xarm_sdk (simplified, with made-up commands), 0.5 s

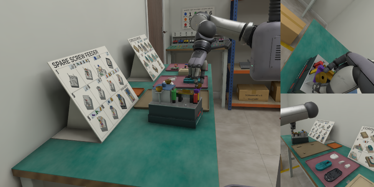R 325 166 141, -1 -1 -100, 37 93 -2, 19, tips 14 18 105, 12 59 106, 6 38 54, -8 35 48. Base. Camera 299 1001 369, 27 -91 -30, -96 -27 -6
arm.set_servo_cartesian([325.0, 165.9, 140.6, -179.1, 0.0, 158.5])
arm.set_gripper_position(196)
arm.move_thumb(14.3, 17.6, 104.8)
arm.move_index(12.5, 59.4, 105.9)
arm.move_middle(5.6, 38.2, 53.7)
arm.move_ring(-8.2, 35.1, 48.3)
base.move(0.0, 0.0, 0.0)

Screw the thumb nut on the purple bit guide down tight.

arm.set_servo_cartesian([326.6, 165.9, 141.4, -179.7, 0.2, 222.2])
arm.set_gripper_position(197)
arm.move_thumb(12.6, 17.8, 104.8)
arm.move_index(12.4, 61.0, 105.0)
arm.move_middle(5.7, 36.9, 61.2)
arm.move_ring(-8.1, 33.7, 54.5)
base.move(0.0, -0.1, 0.0)
